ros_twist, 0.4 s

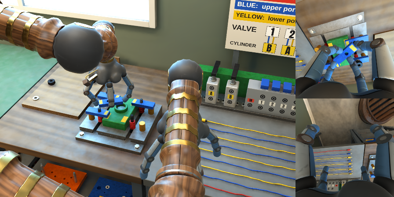R 621 -163 223, 0 0 -100, 0 100 0, 195, tips 0 -110 179, 109 0 179, 0 109 179, -109 0 179. L 533 292 139, -1 -1 -100, -99 15 1, 86, tips 0 53 179, 21 0 179, 0 -53 178, -22 0 178. Base. Camera 328 -757 952, 25 75 -61, 94 -34 -3

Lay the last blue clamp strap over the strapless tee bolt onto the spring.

right_twist: {linear: {x: 0.000, y: 0.000, z: 0.000}, angular: {x: 0.00, y: 0.00, z: 0.00}}
right_gripper: {position: 0.195}
right_thumb: {thumb_x: 0.000, thumb_y: 0.000, thumb_z: 0.000}
right_index: {index_x: 0.000, index_y: 0.000, index_z: 0.000}
right_middle: {middle_x: 0.000, middle_y: 0.000, middle_z: 0.000}
right_ring: {ring_x: 0.000, ring_y: 0.000, ring_z: 0.000}
left_twist: {linear: {x: 0.131, y: -0.145, z: -0.009}, angular: {x: -0.01, y: -0.01, z: -1.09}}
left_gripper: {position: 0.071}
left_thumb: {thumb_x: 0.000, thumb_y: 0.000, thumb_z: 0.000}
left_index: {index_x: 0.000, index_y: 0.000, index_z: 0.000}
left_middle: {middle_x: 0.000, middle_y: 0.000, middle_z: 0.000}
left_ring: {ring_x: 0.000, ring_y: 0.000, ring_z: 0.000}
cmd_vel: {linear: {x: 0.000, y: 0.000}, angular: {z: 0.000}}
